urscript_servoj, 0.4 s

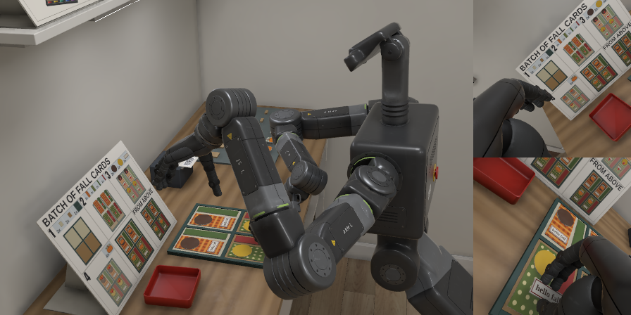R joints 87 -12 -94 111 46 -106 109, 299 163 868, 1 0 -100, 99 16 1, 16, tips 15 29 124, 23 59 125, 6 59 125, -10 43 55, -22 42 51. L joints 120 84 -63 110 94 -104 26, 360 423 1167, 0 0 -100, -100 0 0, 96, tips 15 12 123, 21 -106 124, 4 -106 125, -13 -107 122, -28 -104 102. Torso joints 233. Base. Camera -127 1232 1725, 38 -80 -47, -91 -41 -3
servoj([1.5174, -0.2172, -1.6414, 1.9427, 0.8110, -1.8431, 1.9091]) # right
rq_move(214) # right
set_thumb([0.015, 0.029, 0.124]) # right
set_index([0.023, 0.059, 0.125]) # right
set_middle([0.006, 0.059, 0.125]) # right
set_ring([-0.010, 0.043, 0.055]) # right
set_little([-0.022, 0.042, 0.051]) # right
servoj([2.0936, 1.4575, -1.0971, 1.9144, 1.6339, -1.8197, 0.4585]) # left
rq_move(0) # left
set_thumb([0.015, 0.012, 0.123]) # left
set_index([0.021, -0.106, 0.124]) # left
set_middle([0.004, -0.106, 0.125]) # left
set_ring([-0.013, -0.107, 0.122]) # left
set_little([-0.028, -0.104, 0.102]) # left
set_torso([0.233])
set_base([0.000, 0.000, 0.0000])

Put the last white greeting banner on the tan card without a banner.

servoj([1.5014, -0.2088, -1.6675, 1.9422, 0.7889, -1.8265, 1.9148]) # right
rq_move(254) # right
set_thumb([0.016, 0.041, 0.121]) # right
set_index([0.023, 0.054, 0.124]) # right
set_middle([0.006, 0.054, 0.123]) # right
servoj([2.0939, 1.4563, -1.0971, 1.9151, 1.6339, -1.8204, 0.4603]) # left
set_base([0.000, 0.000, -0.0002])
